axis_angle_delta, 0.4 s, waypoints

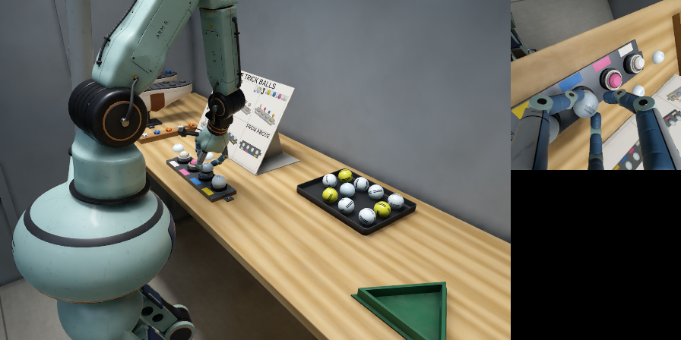R 222 249 69, -17 47 -87, 66 70 25, 36, tips 0 -28 146, 18 11 144, -25 14 147. Base. Camera -10 -803 585, 32 83 -46, 94 -35 0

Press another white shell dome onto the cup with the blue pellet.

position: 0.0 0.1 -1.5; rotation: 0.68 -0.36 -0.64 0.2; gripper: 2.1; thumb: 0.0 0.5 -0.1; index: 0.0 0.0 0.0; middle: 0.5 -0.6 -0.2
base: 0.0 0.0 0.0
